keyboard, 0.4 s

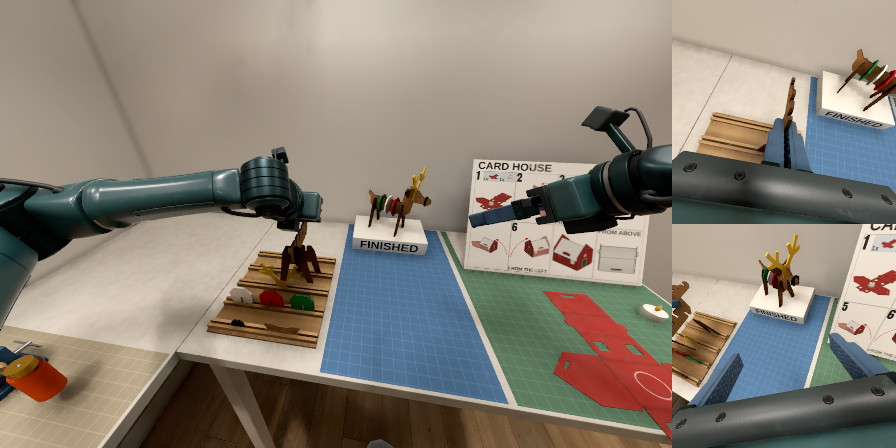R 282 178 330, -28 64 72, 93 0 36, 110. L -74 249 443, 10 65 75, 99 1 -13, 3. Base. Camera 430, 0 52 86, 100 0 0

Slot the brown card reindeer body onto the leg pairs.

L> d1 f33 x3
